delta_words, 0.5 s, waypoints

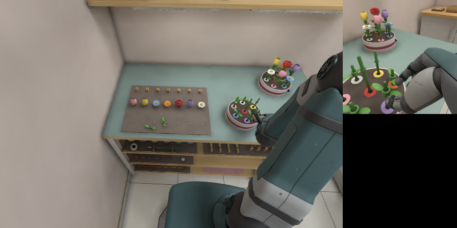R 400 668 445, -20 74 64, 96 0 30, 13, tips 15 27 125, 15 66 126, 7 43 74. Camera 790, 0 82 57, 100 0 0

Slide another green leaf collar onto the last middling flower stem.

R right 20 cw 2 open 1t500500500i500500500m500500500
